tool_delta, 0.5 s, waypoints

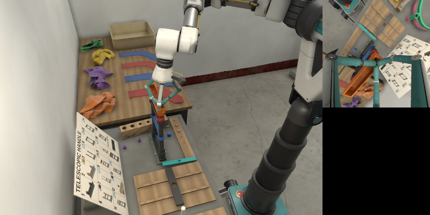R -15 612 703, -10 99 -5, -91 -11 -39, 4, tips 0 -7 167, 8 5 167, -8 5 167. Base. Camera 951, -1 65 76, 100 2 0

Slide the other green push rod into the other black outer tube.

R500500500501499500513t500491501i505503500m495503500 B500500500
